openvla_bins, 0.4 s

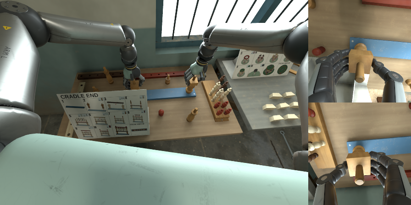R 247 -139 753, -2 49 87, -100 6 -6, 49, tips 0 -35 145, 23 32 147, 0 32 147, -23 32 147. L -122 -112 739, -2 50 87, 100 -7 7, 49, tips 0 35 145, 23 -31 147, 0 -32 147, -23 -32 147. Base. Head 8 60. Camera 1446, 0 -50 -87

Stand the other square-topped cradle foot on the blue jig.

128 124 121 128 128 128 115 128 123 128 128 133 128 128 133 128 128 133 128 128 124 119 128 128 128 115 128 133 128 128 123 128 128 123 128 128 123 128 128 128 128 128 128
